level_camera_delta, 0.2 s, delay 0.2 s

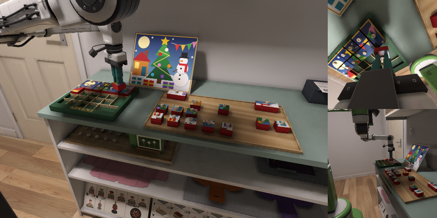R -198 355 820, 0 100 0, 71 0 -71, 12. Base. Camera 467, 0 52 85, 100 0 0

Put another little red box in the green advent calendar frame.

R402502521500475500488 B500500500
